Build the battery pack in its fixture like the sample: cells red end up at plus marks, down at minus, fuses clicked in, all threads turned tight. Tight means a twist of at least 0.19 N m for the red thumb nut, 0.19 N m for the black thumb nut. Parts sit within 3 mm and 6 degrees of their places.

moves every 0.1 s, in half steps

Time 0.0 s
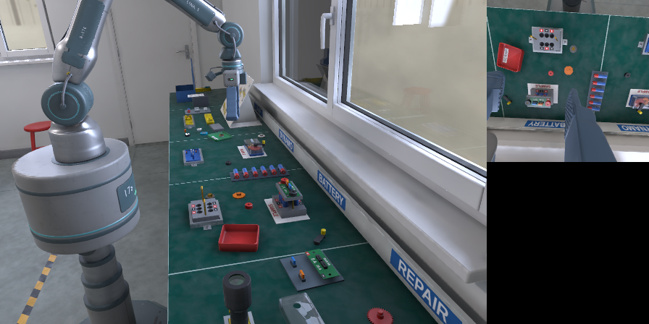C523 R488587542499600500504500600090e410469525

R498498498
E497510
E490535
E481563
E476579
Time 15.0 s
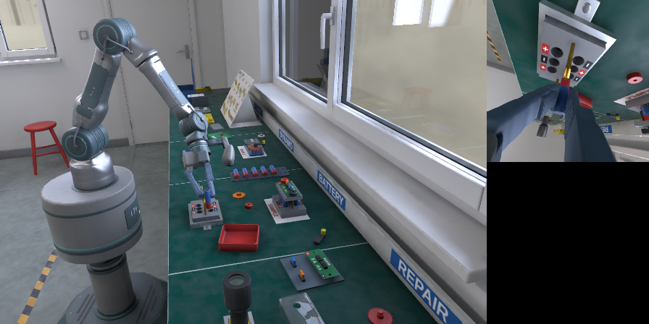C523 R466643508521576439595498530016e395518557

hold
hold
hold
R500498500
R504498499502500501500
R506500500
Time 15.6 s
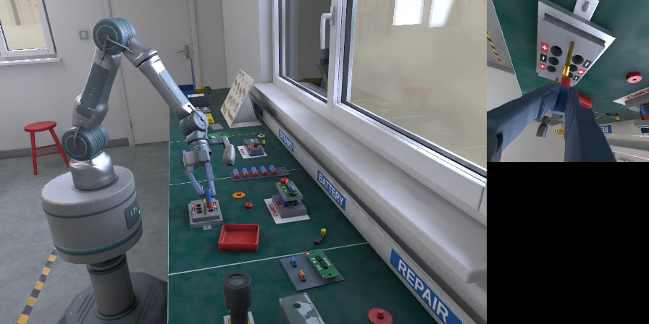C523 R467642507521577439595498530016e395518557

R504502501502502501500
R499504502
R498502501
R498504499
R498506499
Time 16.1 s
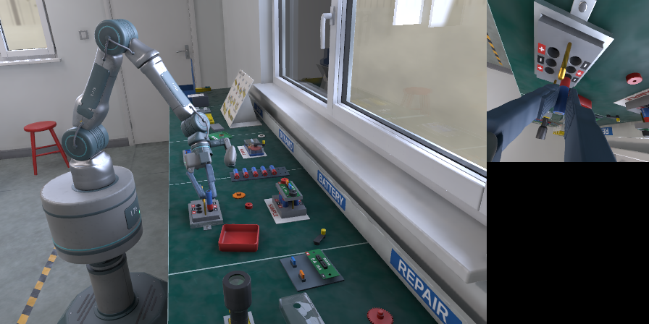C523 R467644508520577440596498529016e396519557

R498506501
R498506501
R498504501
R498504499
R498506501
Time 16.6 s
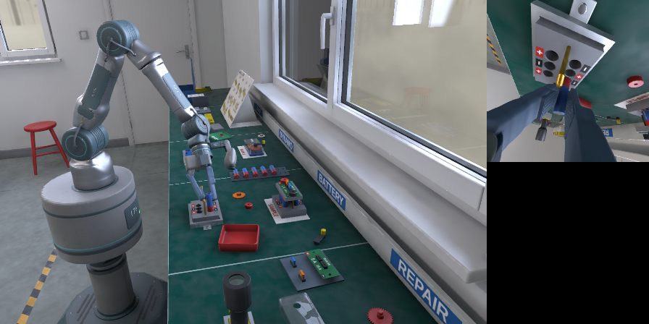C523 R467646507520577440596498529016e398519556

R498508501
R499508502
R499508502
R500508500
R498508499
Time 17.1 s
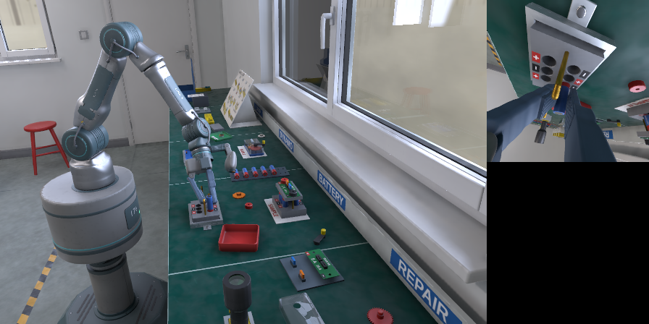C523 R467649507520577440596498529016e400521556

R498508501
R498506501
R498504501
hold
R498500501
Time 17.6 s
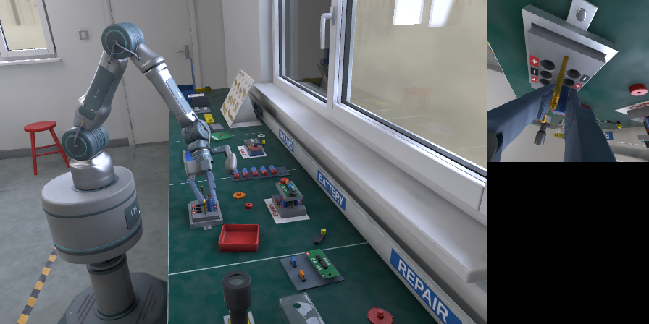C523 R467650508520577439596498529016e401522556

hold
hold
R498498501
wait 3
R498498499500500500510
R498498499500500500505
hold
hold
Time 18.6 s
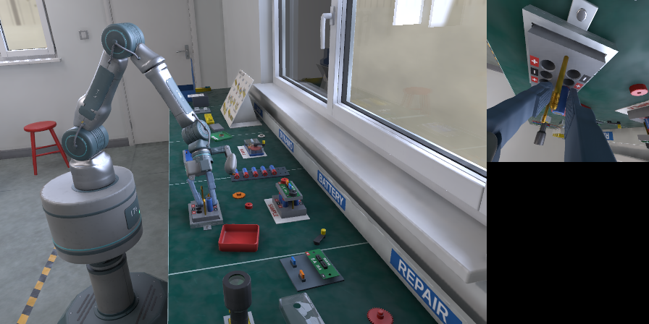C523 R467650508520577440596498529022e401522556

hold
hold
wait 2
R499478502
R499456502
R501428504502500499500
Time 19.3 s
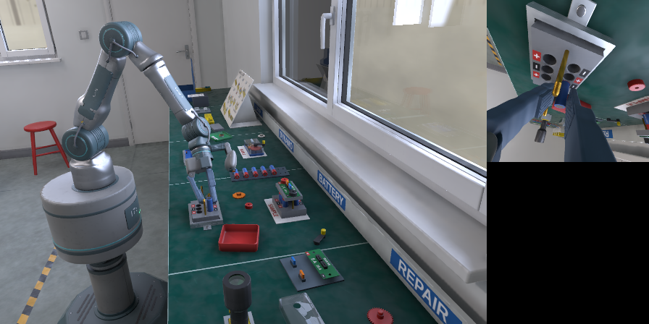C523 R467648508520577439596498529021e398520556

R501414513508500500500
R505432535522500504500
R513466559535502508500
R521494576543502509500
R523504587549502509500
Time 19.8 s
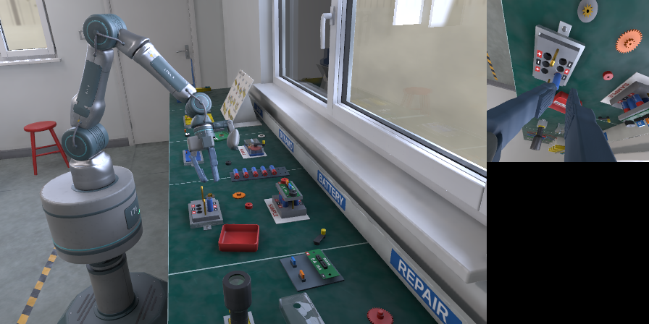C523 R470634519516589458596496527021e388514558

R521508594555502510500
R523508598559502510500
R525508603561500512500
R525506604563500513503
R524504606563502513500
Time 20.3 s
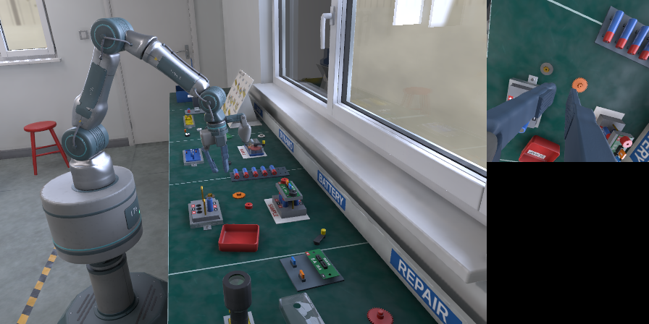C523 R476635544506600507597493523021e395518555

R524504606562502515500
R525502606562502514500
R523502606564502515500
R522502603564502516500
R522506597560502515500
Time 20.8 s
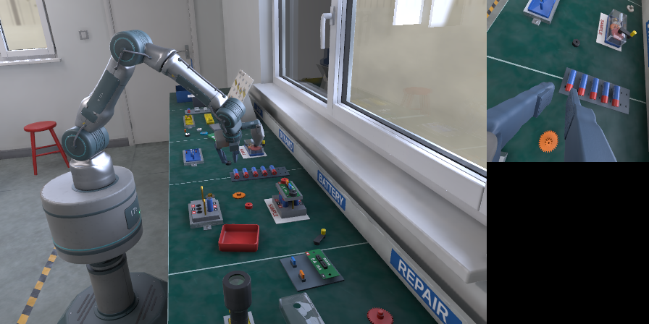C523 R483636572494581558598495517024e410529551

R516530577547502512500
R508552551531502509500
R501558525517500506500
R498546508
R498524502
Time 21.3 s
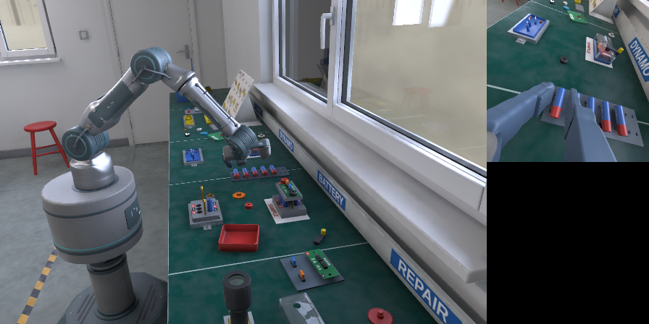C523 R486647583489564576599498516024e423541549

hold
hold
hold
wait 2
R498510500
R498522500
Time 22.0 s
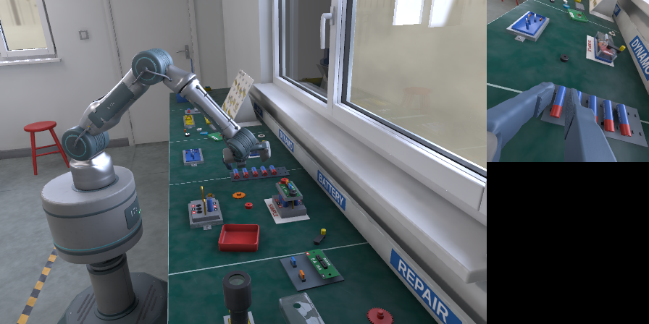C523 R486648583489564576599498516024e424542548

R498530502
R498530502
R498528502
R500522500
R498510500
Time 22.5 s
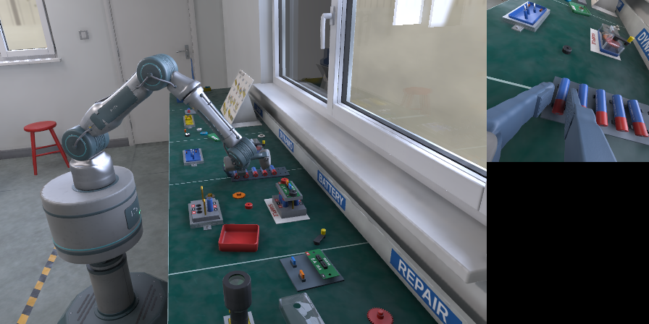C523 R486656583489564576599498516024e427547548

R494502501
hold
hold
hold
R498498500500500500483
hold
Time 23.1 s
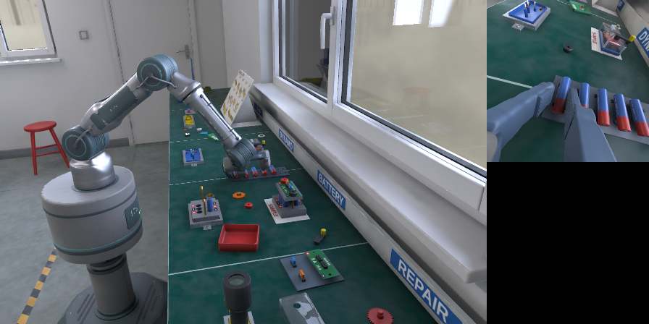C523 R486657583489564576599498516024e427546548

hold
hold
hold
hold
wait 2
R498478502
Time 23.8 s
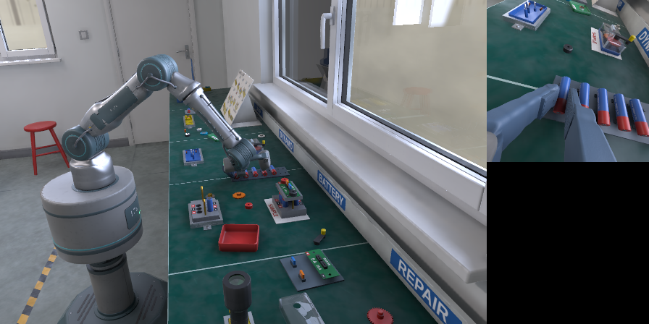C523 R486657583489564576599498516016e427547547

R498454502
R498422500498500500500
R495400495496500499500
R489384482489500494500
R484386464480498490500
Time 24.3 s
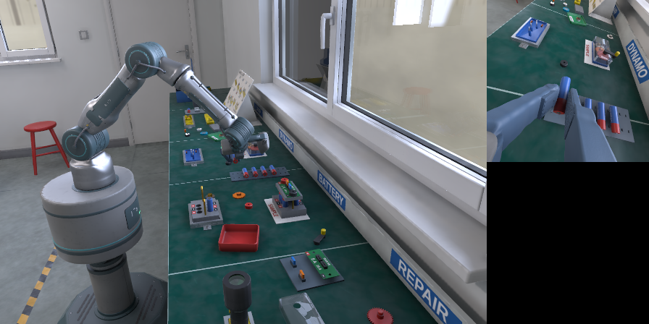C523 R485637581491567573599497515016e417534550

R474410438467496483500
R467442415454494478500
R462472402445494474500
R462492398440492475500
R460502396440492478500
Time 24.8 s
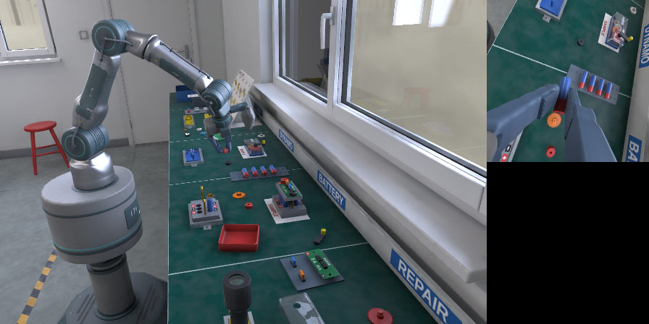C523 R477623560504591541596485524016e393517554

R461504393440492479500
R460502394437490479500
R461500395437490480500
R462498396437492481500
R462496399440492483500
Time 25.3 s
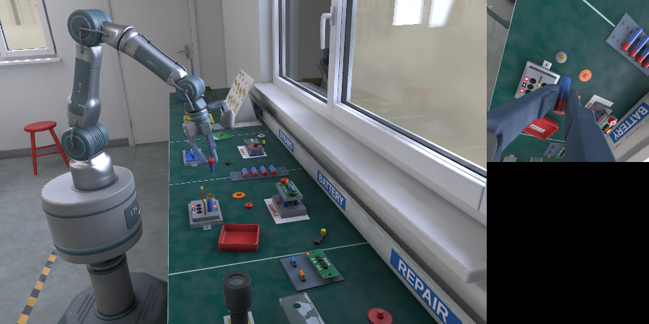C523 R467624532522597490590484541016e375510558

R466496410445492486500
R471496422451494487500
R473496433457496489500
R477500440462496491500
R481518453470498494500
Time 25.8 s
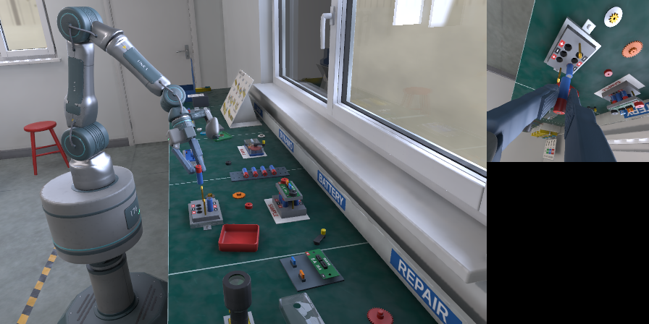C523 R460623513533584456586492550016e368508560

R485542463475498496500
R491566479
R497580494494500499500
R497570501
R499550502
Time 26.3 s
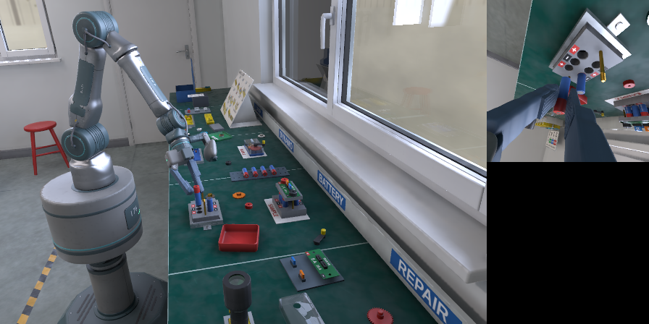C523 R458639506535575445586498552016e382512556

R497522501
R497506501
hold
hold
hold
R499502502
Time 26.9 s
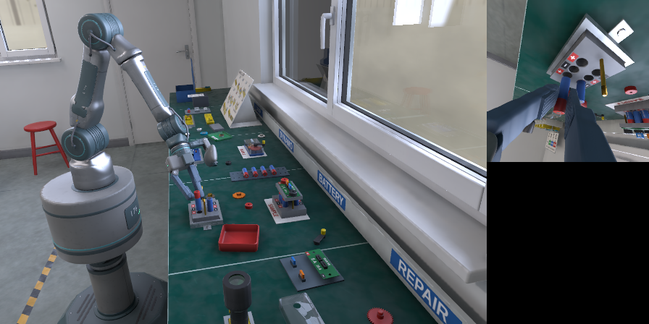C523 R458643506536575445586497552016e385514555

R499506502502498501500
R499506502
R498506499
R497506501
R497504501
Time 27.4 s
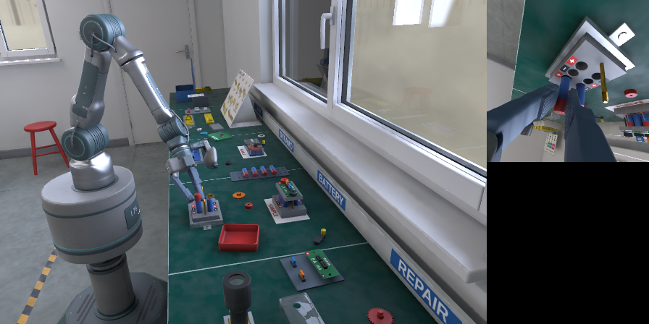C523 R458645506536576446585497552016e387514554

R499502502
R499504502
R499506502
R497508501
R497508501
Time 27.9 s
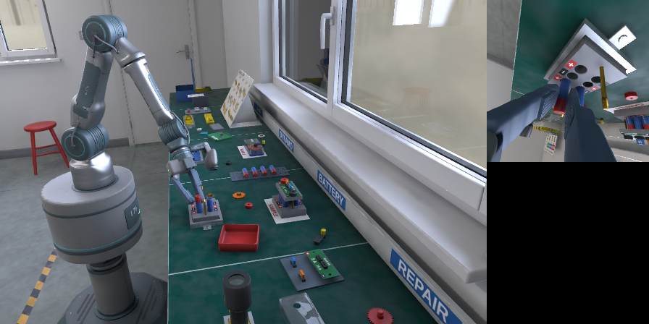C523 R458647506536576446585497552016e389515554

R497508501
R497508501
R499508502
R499508502
R499508502
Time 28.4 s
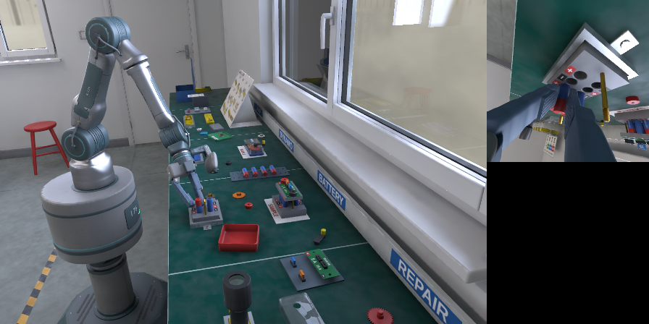C523 R458650506536576446585497552016e391516553

hold
hold
R497500501500500500510
R497500501500500500505
hold
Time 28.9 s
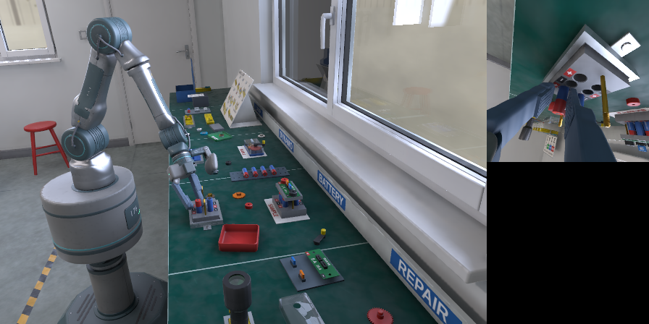C523 R458651506536576446585498552027e392517553

hold
hold
hold
R499476502
R499452502
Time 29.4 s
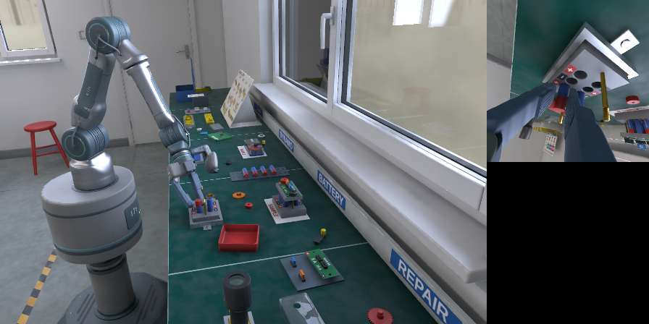C523 R458648506536576446585498552021e391516553

R500424504502500501500
R502412508506502501500
R510428522512502503500
R516460537520502505500
R523486549528502506500
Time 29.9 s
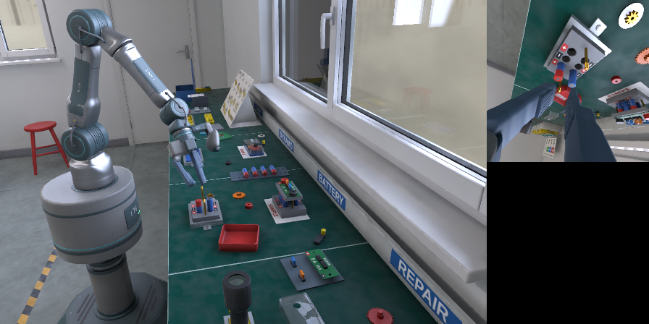C523 R461632512533582454586494551021e376510558

R527498555532504508500
R527504561534504508500
R529506568538504510500
R534506578546506511500
R542508592553508513500
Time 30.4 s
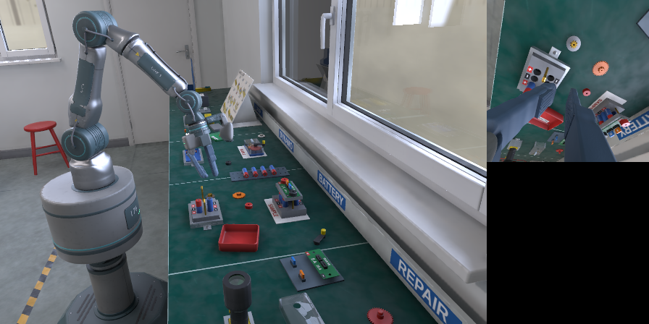C523 R469633530523596483589486542021e380512557

R547508603560508517500
R550506611563508520503
R550504614563508520500
R549502614562508523500
R549502613563508525500
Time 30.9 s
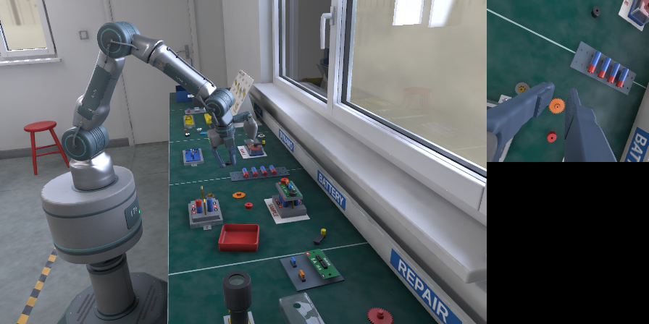C523 R483635558505594534595485526024e399520554

R549502610563508526500
R549502608561508526500
R546504604559508526500
R534530580546504521500
R521556550529502515500
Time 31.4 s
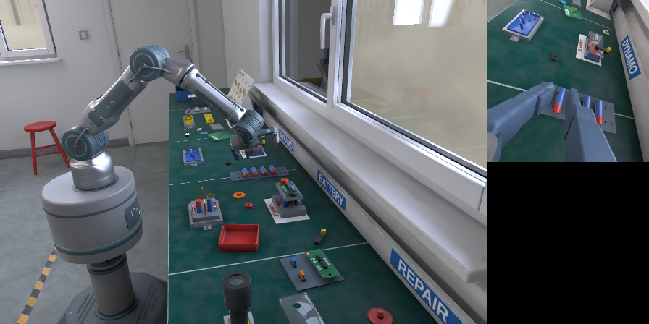C523 R495639583490568573599496517024e422539550

R506560526515502507500
R498548510507502504500
R494526501
hold
hold
hold
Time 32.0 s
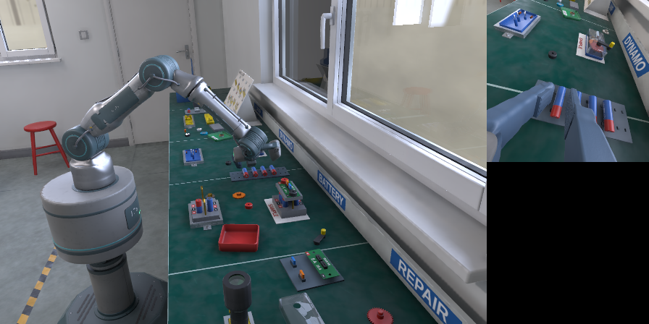C523 R495648585489564576599498515024e428547549

R500510500
R500522500
R498530502498500500500
R498530502
R498528502
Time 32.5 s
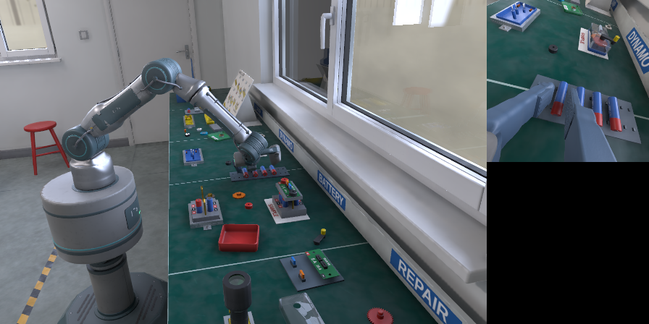C523 R496653585489565576599498516024e430550549

R498522500500500498500
R496510499
R494502499
hold
hold
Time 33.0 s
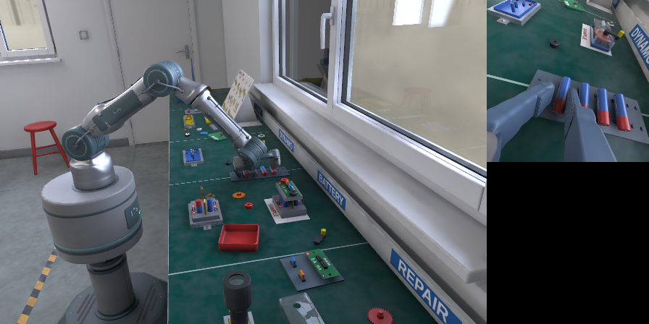C523 R495657585490564576599497515024e431552549

R498498502500500500483
hold
hold
hold
hold
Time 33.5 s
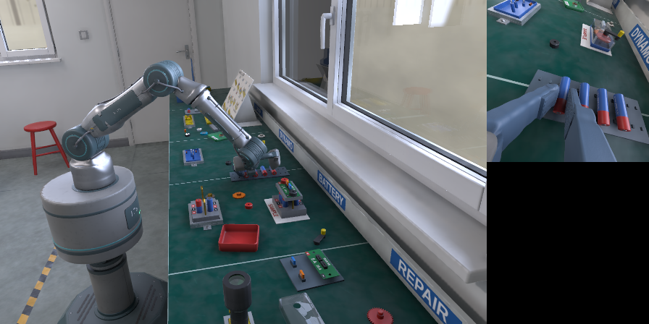C523 R495657585490564576599497515017e431552549

hold
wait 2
R498478502
R498454500498500500500
R495432493494500499500
R489424482489500496500
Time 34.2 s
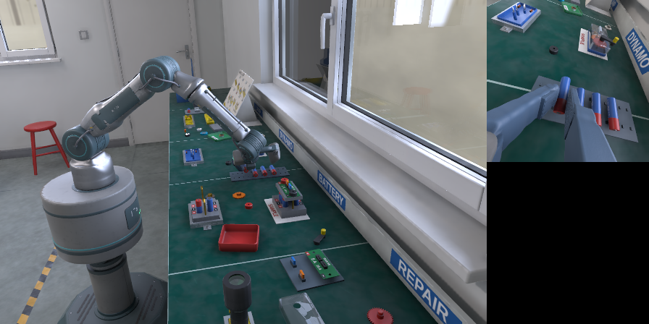C523 R495649584490566575599497515016e428547549

R477436451469498490500
R464456422450498484500
R457468405441498481500
R457474400436496482500
R458476398434496483500
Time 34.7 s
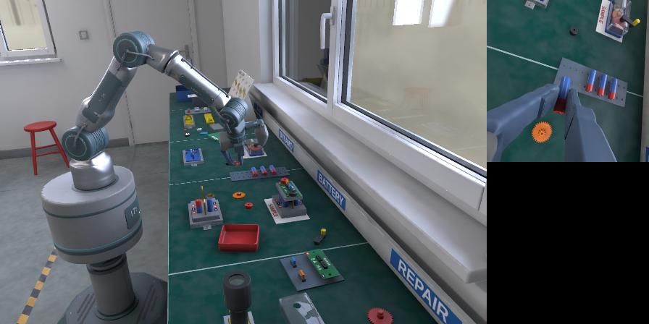C523 R488638567499588547598491519016e408527553

R457474397434496484500
R456472396434496483500
R457470396434496485500
R457470397434496484500
R459470402433496486500
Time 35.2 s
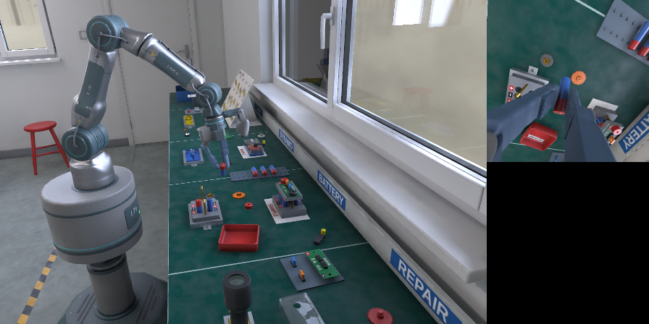C523 R476631537515598487595490529016e388514558

R460470408437496486500
R463472412441498489500
R466488419447498490500
R471512432454498492500
R482548458470500495500
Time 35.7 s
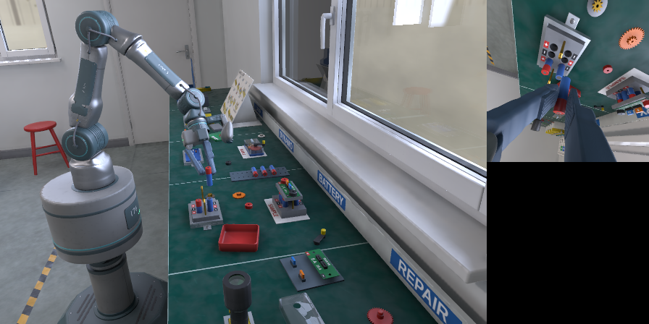C523 R468627517524581446593495536016e381512561

R493574483486500497500
R499572497
R497552501
R496526501
R496508501
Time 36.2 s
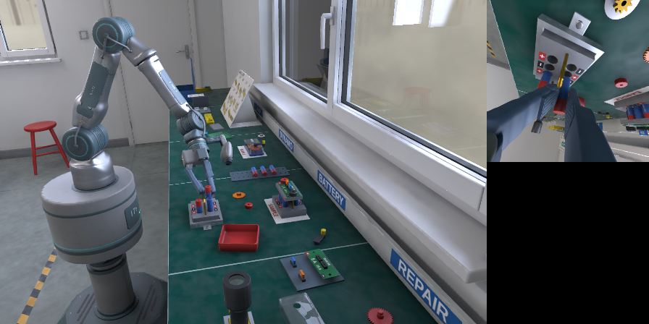C523 R466643513526575439593497536016e394517559

hold
hold
hold
R500498500502500501500
hold
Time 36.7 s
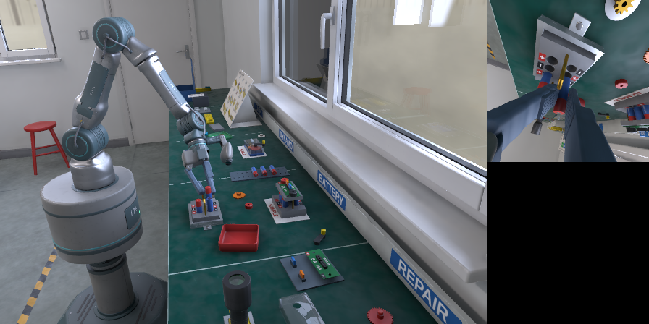C523 R466643513526575439593497536016e394517559

R498502499501500503500
R498506499
R498506499
R497504501
R497504501
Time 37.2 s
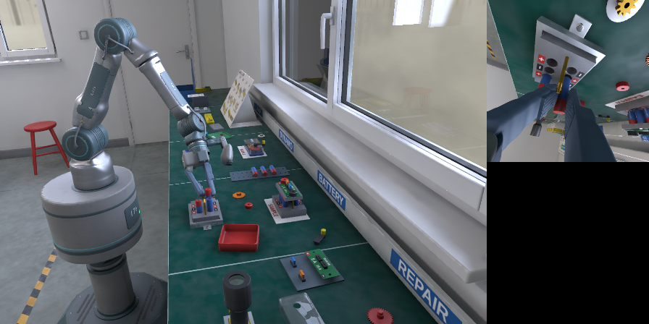C523 R466644513525576440593498536016e395518559

R499506502
R499506502
R497504501
R497506501
R498508499
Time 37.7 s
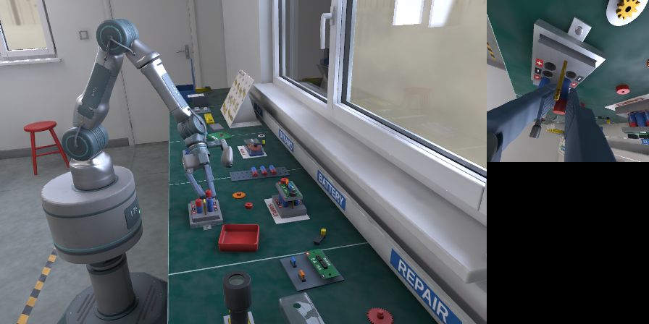C523 R466647513525576440593498536016e396518559

R498508499
R497508501
R497508501
R497508501
R497508501
